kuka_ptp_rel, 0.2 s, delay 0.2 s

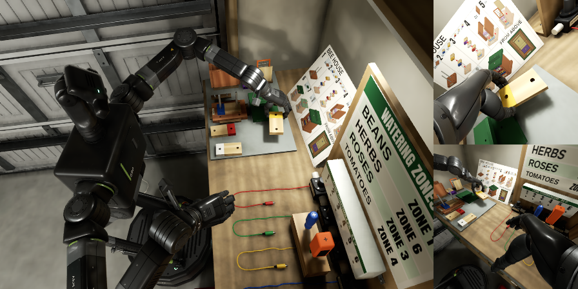R joints 97 72 -67 124 -72 65 -137, 367 -165 257, -19 46 -87, 92 39 0, 96, tips 15 -12 123, 21 106 124, 4 106 125, -13 107 122, -28 104 102. L joints 112 51 -117 89 78 -49 43, 597 302 99, 0 0 -100, -100 3 0, 50, tips 15 -14 124, 23 -79 125, 6 -79 125, -10 -41 57, -22 -41 51. Torso joints 286. Base. Camera 486 -492 1015, -12 57 -81, 99 7 -9

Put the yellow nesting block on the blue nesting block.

R: PTP_REL {A1 0.06, A2 -0.02, A3 0.04, A4 -0.02, A5 0.03, A6 0.06, A7 0.03}
L: PTP_REL {A1 3.59, A2 -0.63, A3 -1.84, A4 3.74, A5 -0.82, A6 -9.46, A7 14.87}
L: GRIP(35.4)
L: SET_ring({ring_x 0.4, ring_y -1.7, ring_z -0.7})
